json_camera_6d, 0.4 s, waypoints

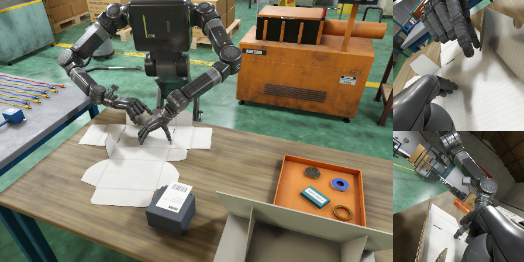R -244 -63 1311, 58 74 34, 77 -36 -53, 61, tips 13 -4 124, 15 99 125, 6 44 74, -10 40 66, -22 39 59. L -177 35 1266, 0 82 57, 100 -2 2, 96, tips 15 12 122, 21 -106 124, 4 -106 125, -13 -107 122, -28 -104 102. Base. Camera 778, -4 -81 -59
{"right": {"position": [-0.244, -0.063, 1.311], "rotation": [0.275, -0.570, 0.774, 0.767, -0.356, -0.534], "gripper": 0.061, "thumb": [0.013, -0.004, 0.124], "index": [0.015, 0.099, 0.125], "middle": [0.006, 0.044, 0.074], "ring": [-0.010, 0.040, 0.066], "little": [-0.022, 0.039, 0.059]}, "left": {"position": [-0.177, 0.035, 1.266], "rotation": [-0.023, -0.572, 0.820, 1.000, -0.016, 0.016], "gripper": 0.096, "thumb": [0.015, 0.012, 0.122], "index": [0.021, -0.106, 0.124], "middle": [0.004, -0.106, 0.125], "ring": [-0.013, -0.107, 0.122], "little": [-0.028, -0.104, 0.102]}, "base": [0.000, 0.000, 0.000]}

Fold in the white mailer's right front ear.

{"right": {"position": [-0.239, -0.067, 1.318], "rotation": [0.276, -0.570, 0.774, 0.767, -0.355, -0.534], "gripper": 0.060, "thumb": [0.015, -0.004, 0.125], "index": [0.015, 0.098, 0.125], "middle": [0.006, 0.044, 0.075], "ring": [-0.010, 0.041, 0.066], "little": [-0.021, 0.039, 0.059]}, "left": {"position": [-0.173, 0.047, 1.282], "rotation": [-0.016, -0.586, 0.810, 1.000, -0.031, -0.003], "gripper": 0.088, "thumb": [0.018, 0.008, 0.123], "index": [0.021, -0.106, 0.124], "middle": [0.006, -0.101, 0.127], "ring": [-0.013, -0.107, 0.122], "little": [-0.028, -0.104, 0.102]}, "base": [0.000, 0.000, 0.000]}
